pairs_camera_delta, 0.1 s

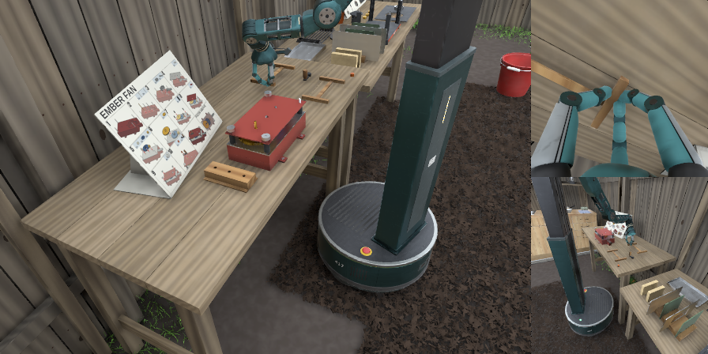R 5 -379 1510, 9 74 67, -48 62 -62, 8, tips 0 -22 152, 6 4 151, -7 4 148. Base. Camera 1543, -6 -77 -64

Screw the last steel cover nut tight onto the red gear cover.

position x=-1 y=-10 z=-8 rotation rx=+0.0 ry=+0.0 rz=-0.1 grip=-8 thumb thumb_x=+0 thumb_y=+16 thumb_z=-8 index index_x=-17 index_y=-10 index_z=-12 middle middle_x=+9 middle_y=-5 middle_z=-5 | base forward=+0 left=+0 turn_left=+0.0
